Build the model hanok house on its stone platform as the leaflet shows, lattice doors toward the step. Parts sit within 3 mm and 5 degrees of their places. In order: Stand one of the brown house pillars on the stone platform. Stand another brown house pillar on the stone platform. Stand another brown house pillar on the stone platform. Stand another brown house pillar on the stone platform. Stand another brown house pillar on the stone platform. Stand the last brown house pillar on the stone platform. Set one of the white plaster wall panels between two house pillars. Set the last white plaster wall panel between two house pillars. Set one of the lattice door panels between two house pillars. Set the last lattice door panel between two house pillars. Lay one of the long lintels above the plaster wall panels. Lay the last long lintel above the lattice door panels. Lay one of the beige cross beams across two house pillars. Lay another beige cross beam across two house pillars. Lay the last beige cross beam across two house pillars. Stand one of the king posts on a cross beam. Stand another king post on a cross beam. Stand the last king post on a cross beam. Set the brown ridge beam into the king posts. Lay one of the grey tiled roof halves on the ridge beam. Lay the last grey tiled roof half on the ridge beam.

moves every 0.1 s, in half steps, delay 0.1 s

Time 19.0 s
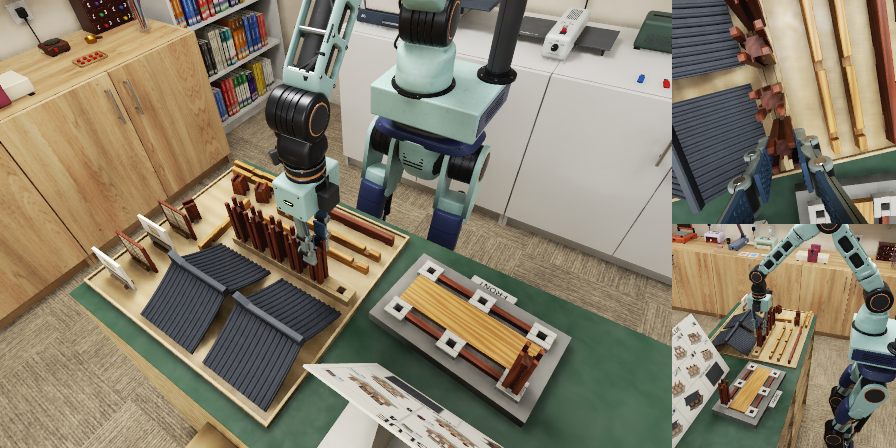C546 R480641372498600500558501581025e518513427

R541454484500502500500
R565462474
R585466466502504499500
R598472461
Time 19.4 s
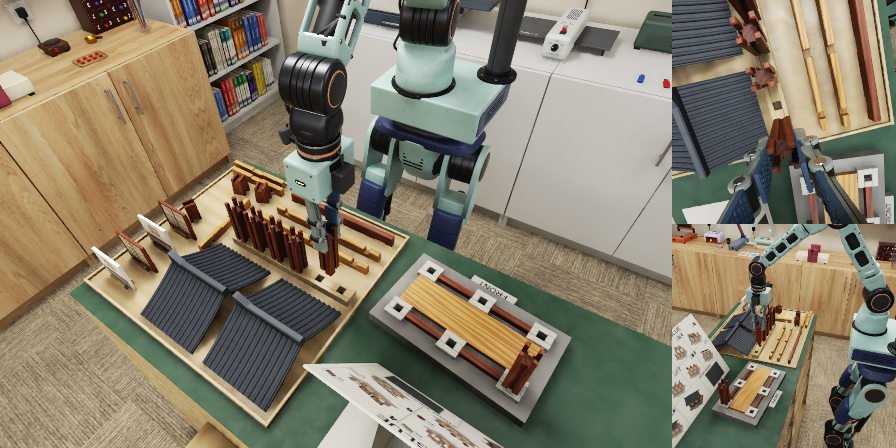C546 R489630369498600500559501581025e524508431

R600480460500504500500
R602486459499504498500
R603488460
R603492460500504500500
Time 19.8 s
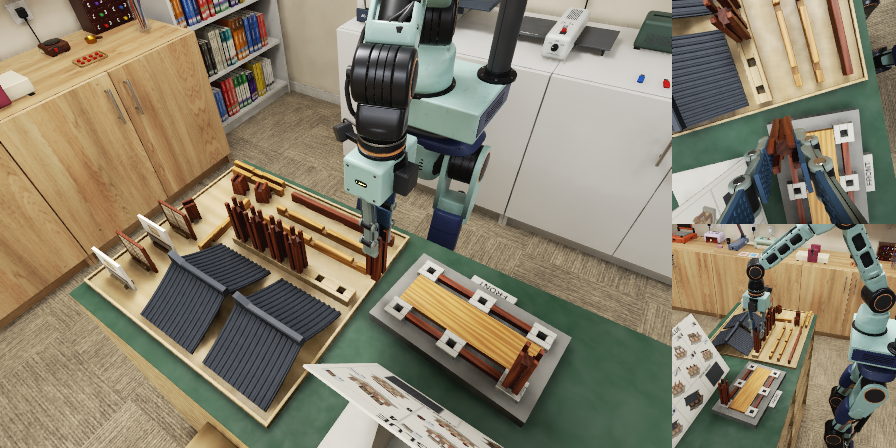C546 R510625360498600500561501579025e534507430

R602494459500504500500
R602498459
R602500459499502498500
R602502459499504498500
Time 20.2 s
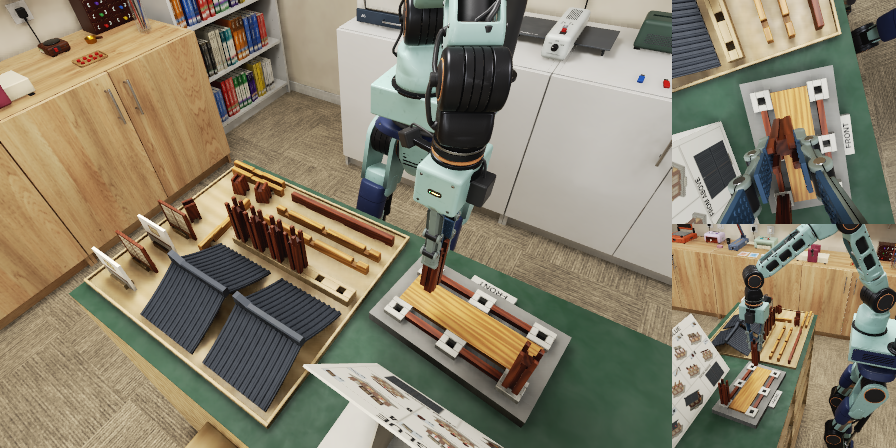C546 R533623351498600500563501578025e542509426

R603504460499504498500e532522469
R602508459500504500500
R600512460500504500500
R596520461499504498500
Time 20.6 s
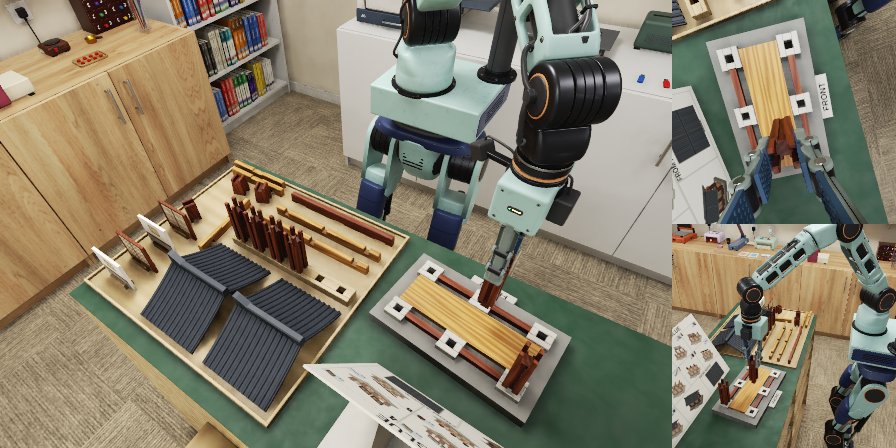C546 R556624342498600500565501576025e550514419

R588528464
R565534474499502498500
R541536484
R517522492
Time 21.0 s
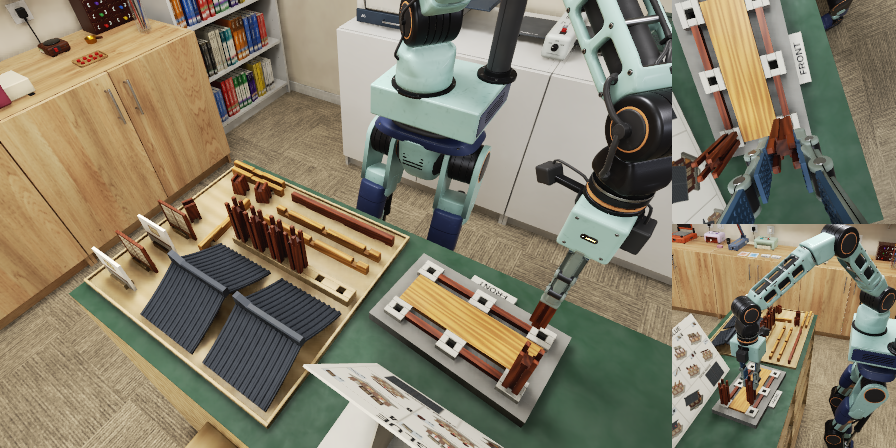C546 R574630335498600501567501574025e559522412

hold
R500500500
R500500500500502500500
hold
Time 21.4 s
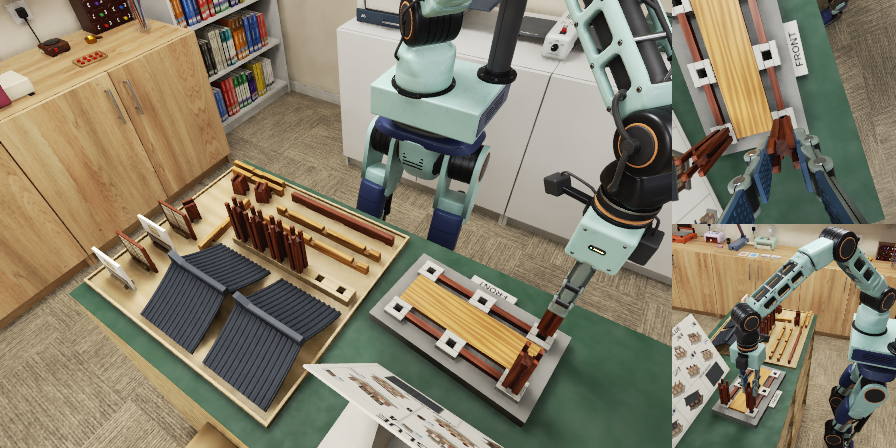C546 R576633334499600500567501574025e560524411

hold
hold
R500504500
R500508497503498500500
R500510497
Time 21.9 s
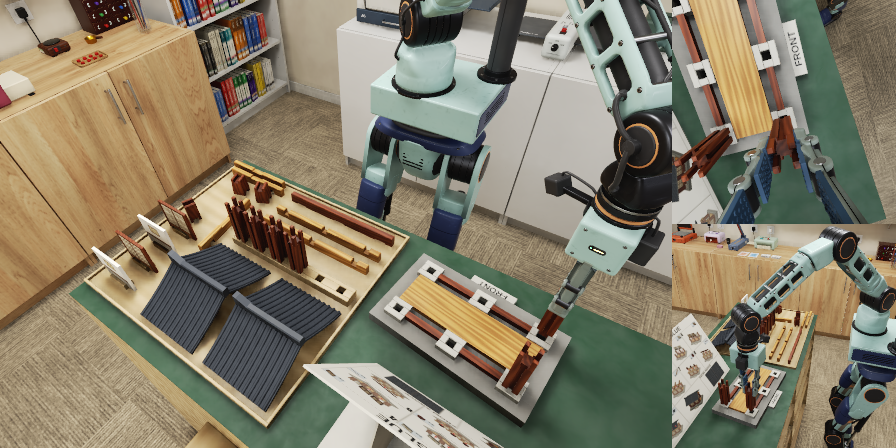C546 R577633334499600500568501574025e561524410

R502510499501500502500
R501508502
R500508500
R499510498
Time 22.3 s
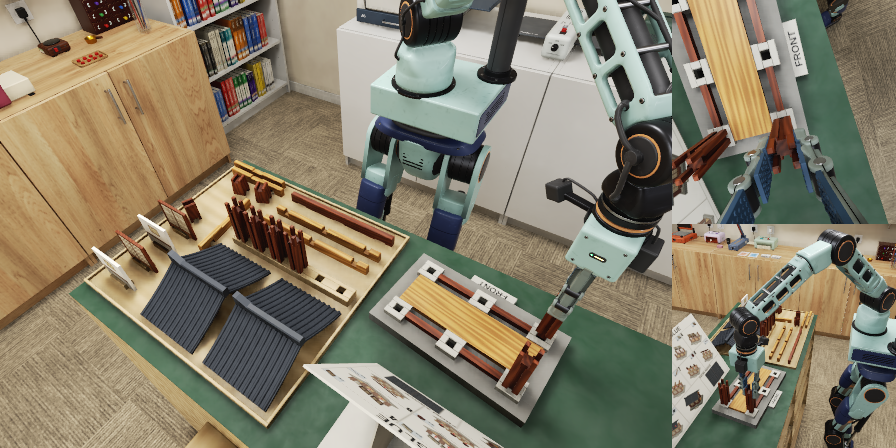C546 R577635334498600501567501574025e561526409

R499510498
R500508500
R500510500
R498510501
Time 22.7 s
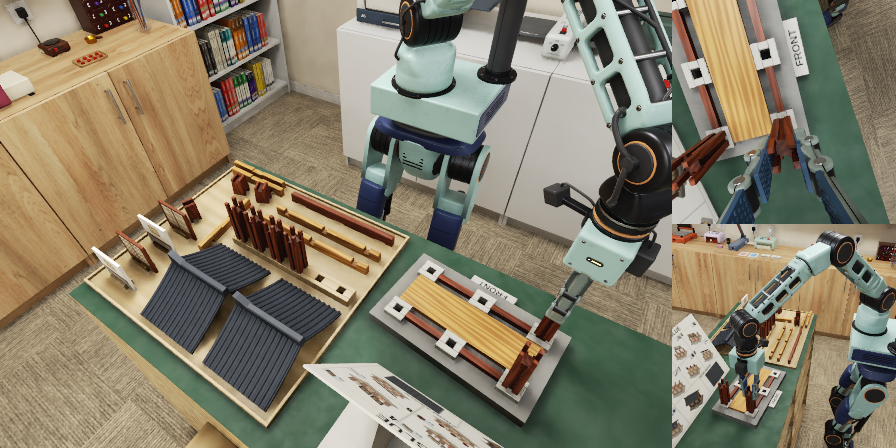C546 R577637334498600502567500574025e561527408

R498510501
R500508500
R500508500
R500506500
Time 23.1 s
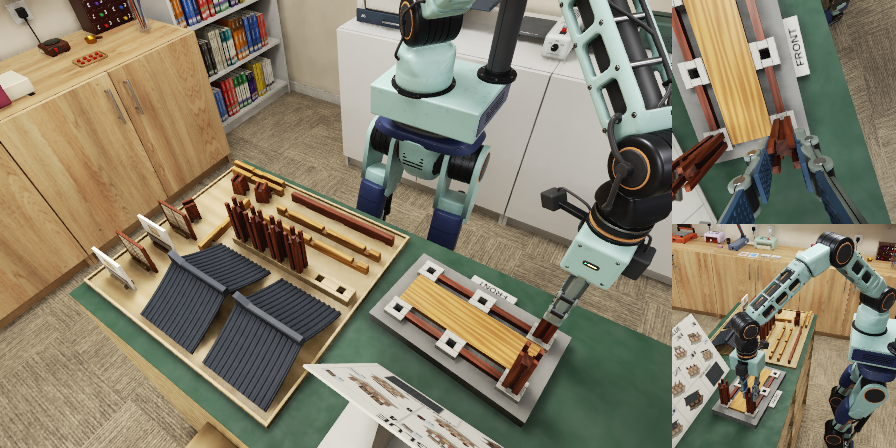C546 R577640334498600501567501574025e561527408

hold
hold
R500500500500500500517
hold
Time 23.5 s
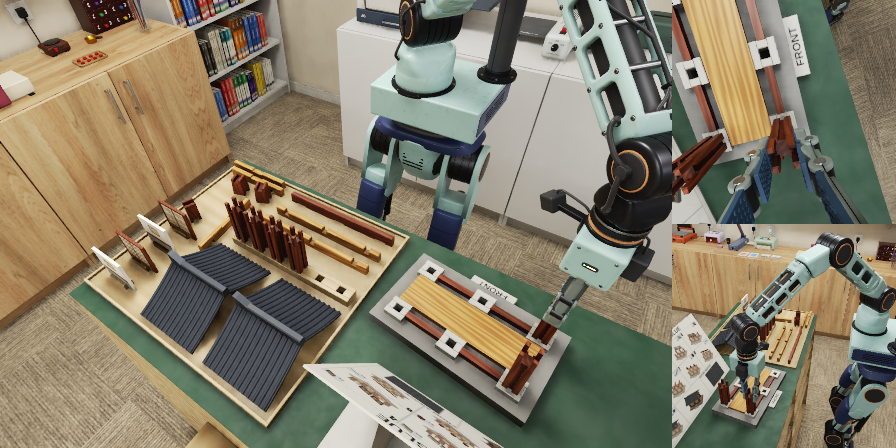C546 R577640334498600501567501574025e562527408

hold
hold
hold
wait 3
R500474500
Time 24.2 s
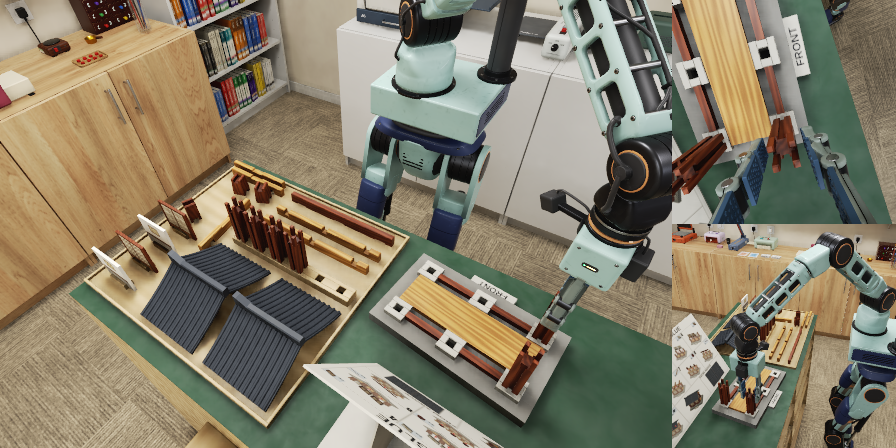C546 R577640334498600501567501574042e562527408

R500448500500500500508
R494438502
R485444506
R462454516500498500500
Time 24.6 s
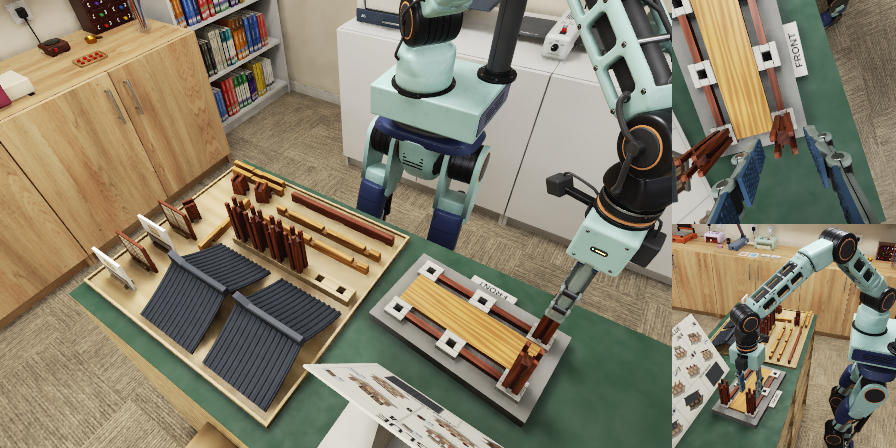C546 R576631334498600501567501574050e561524411

R439462526
R419470536502498499500
R409476538502496499500
R406482541
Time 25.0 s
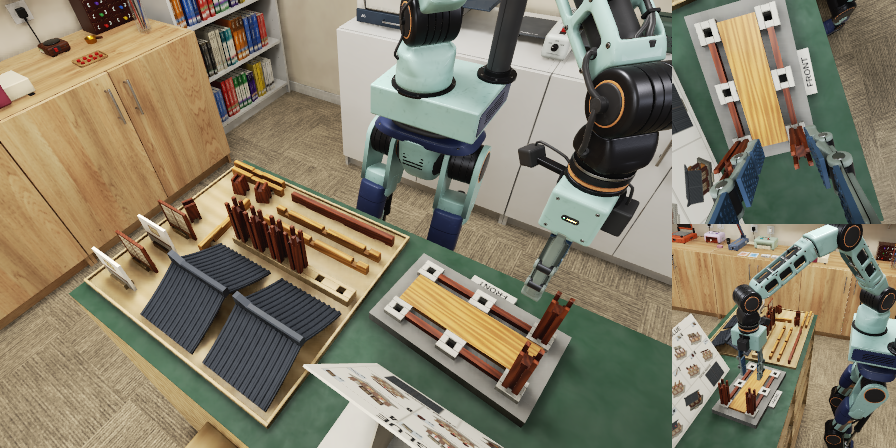C546 R564623339498600501566501575050e555516417

R405484544501498502500
R402488543501498502500
R400492543500496500500
R400494543
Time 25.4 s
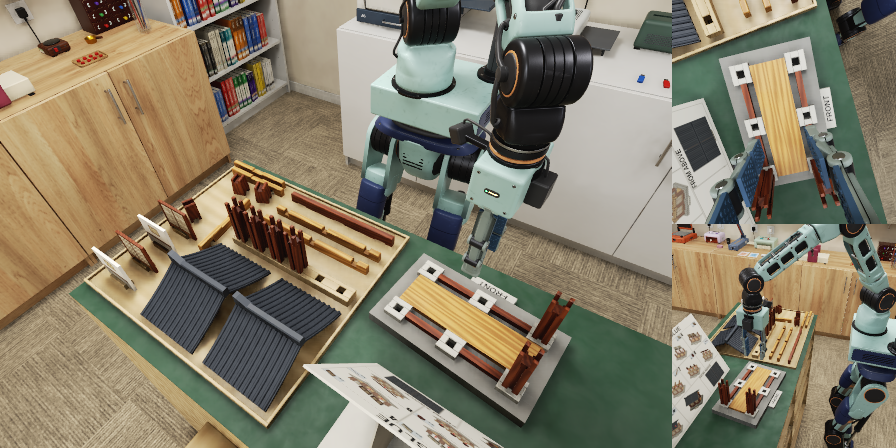C546 R543619348498600501565501576050e546509426

R404494542500498500500
R404498542501498502500
R402500543501498502500
R401502542500498500500
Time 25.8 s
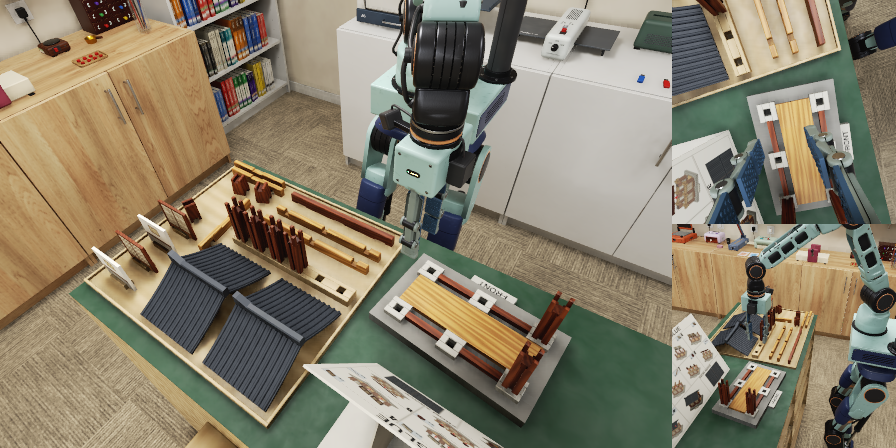C546 R522618358499600500563501578050e539505432

R402504543500498500500
R402506543500498500500
R404508542500496500500
R403512540
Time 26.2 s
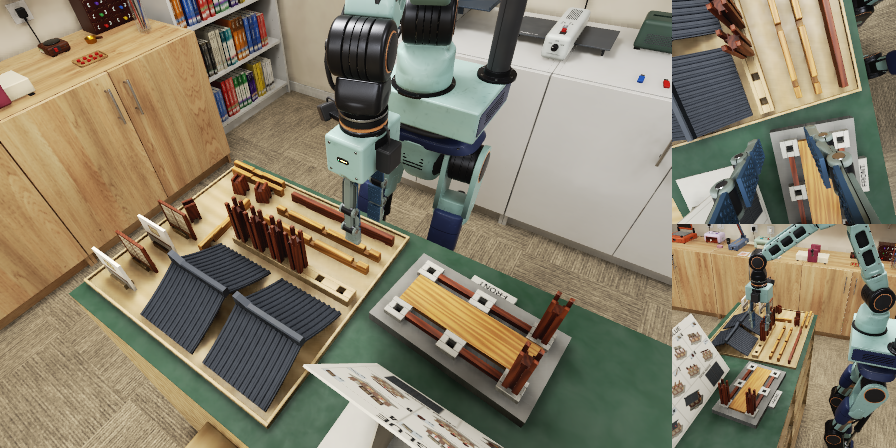C546 R500619367499600500562501579050e532504435

R403516540
R409520538498498501500
R418526537498496501500
R439534528
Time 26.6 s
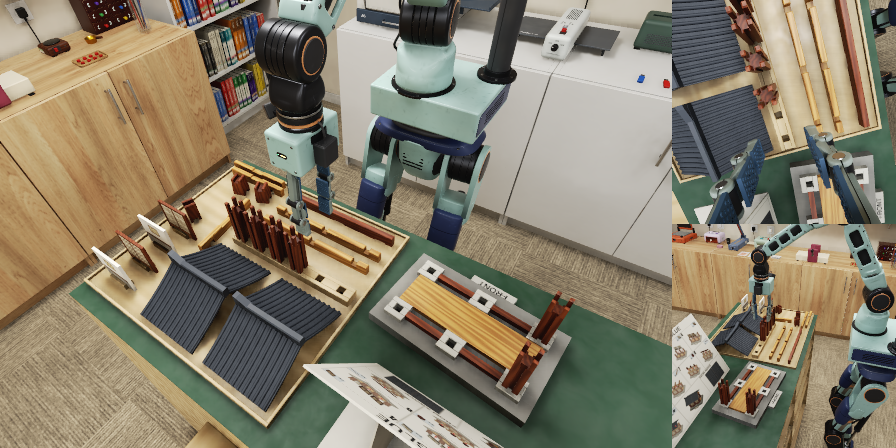C546 R479622375499600500560501580050e523506436

R462534516
R483522508
hold
hold
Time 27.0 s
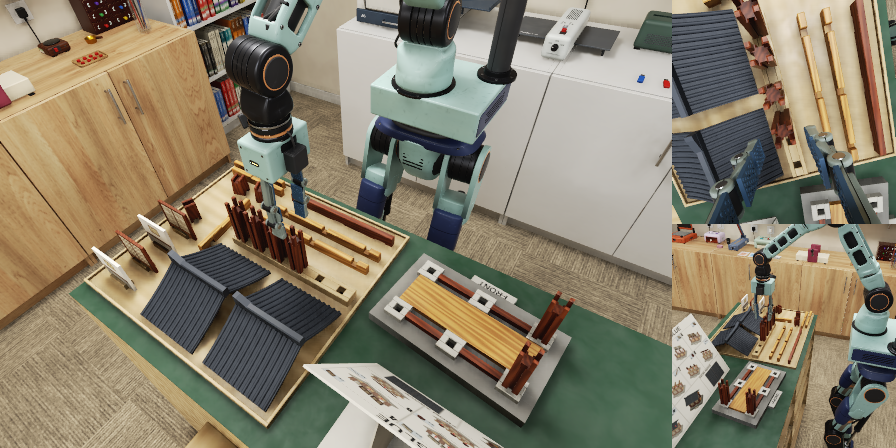C546 R469629380499600500559501581050e518509434

hold
hold
hold
R500512500500498500500
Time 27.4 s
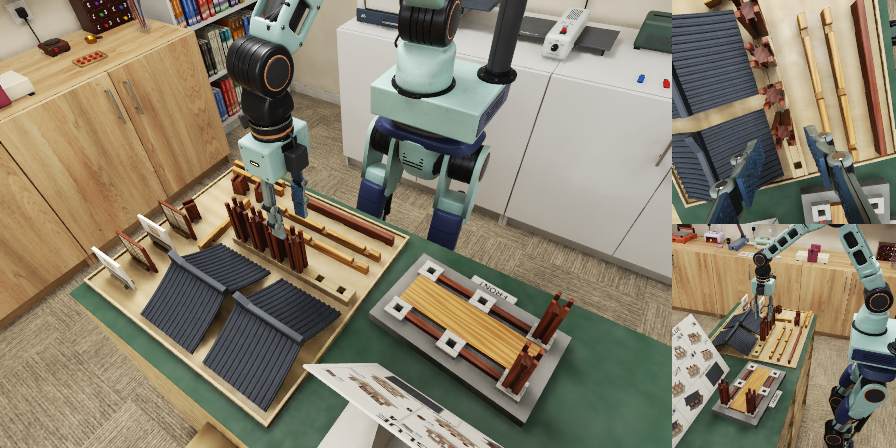C546 R470629380499600499559501581050e518508434

R500524500e486510495
R500534500
R500540500
R502540499
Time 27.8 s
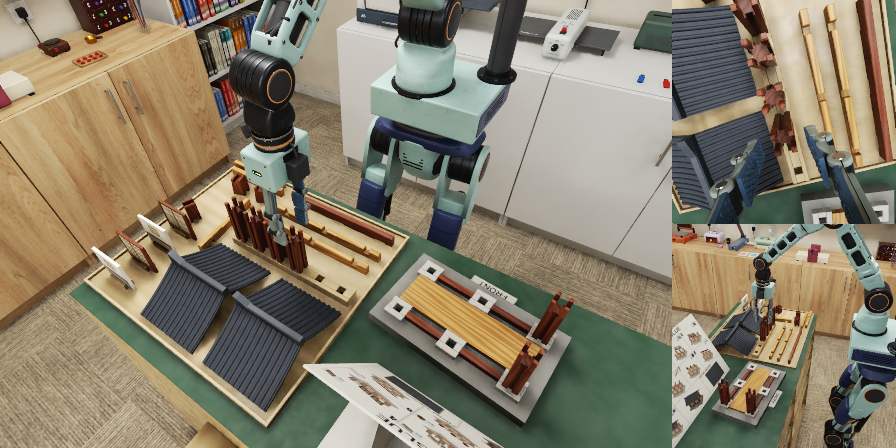C546 R469634380499600500559501581050e516510433

R500536500
R500526500
R500518500
R500510500
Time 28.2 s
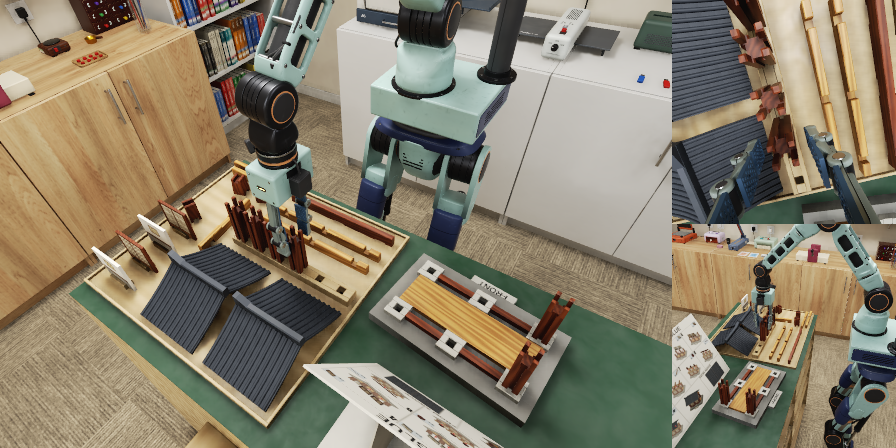C546 R470641380499600500558501581050e514513430

hold
hold
R500500500500500500464
hold
hold
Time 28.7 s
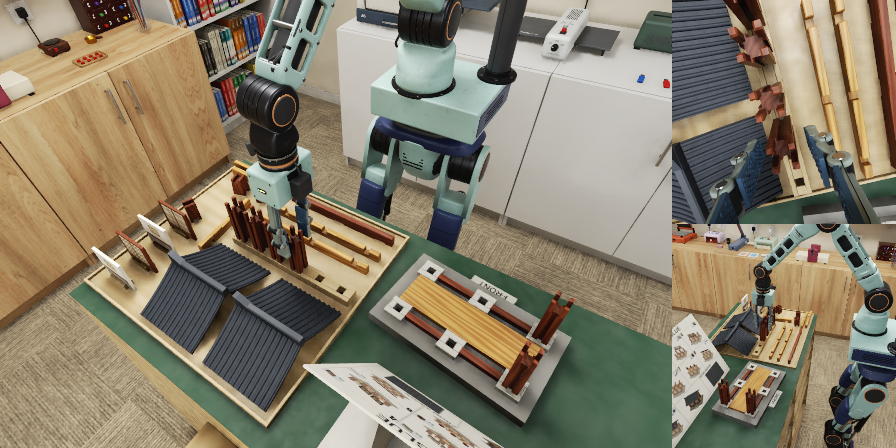C546 R470642380499600500558501581050e513514429

hold
hold
hold
hold
